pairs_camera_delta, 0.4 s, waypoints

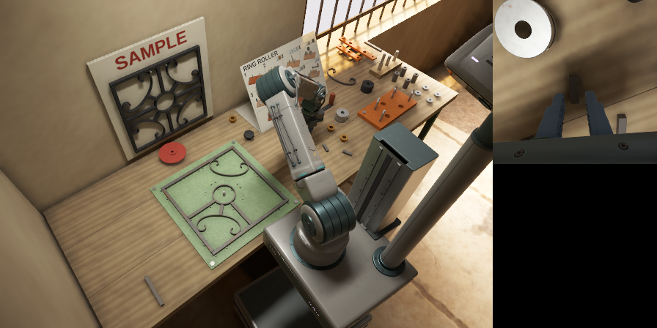R 247 -130 1478, -1 62 79, 95 -25 21, 24. Base. Camera 1134, 0 -61 -79

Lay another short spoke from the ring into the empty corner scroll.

position x=+0 y=+20 z=+25 rotation rx=-0.4 ry=-0.2 rz=-0.2 | base forward=+0 left=+0 turn_left=+0.0
